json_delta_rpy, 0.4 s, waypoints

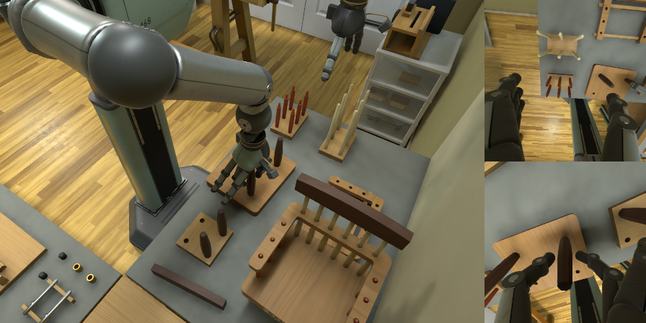R 445 -90 109, 0 0 -100, -35 -94 0, 31, tips 0 -25 145, 23 102 129, 0 24 147, -23 103 129. L 513 226 317, 0 0 -100, 0 -100 0, 126, tips 0 76 145, 23 -74 147, 0 -74 147, -23 -74 147. Base. Camera 694 -522 823, -33 52 -79, 84 54 0

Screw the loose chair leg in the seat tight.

{"right": {"position": {"x": 0.5, "y": 0.0, "z": -3.3}, "rotation": {"roll": 0.2, "pitch": -0.3, "yaw": 48.2}, "thumb": {"thumb_x": 0.0, "thumb_y": 0.4, "thumb_z": -0.3}, "index": {"index_x": 0.0, "index_y": -0.1, "index_z": 0.1}, "middle": {"middle_x": 0.0, "middle_y": 0.4, "middle_z": 0.1}, "ring": {"ring_x": 0.0, "ring_y": -0.3, "ring_z": -0.1}}, "left": {"position": {"x": -0.1, "y": 0.1, "z": -0.2}}}
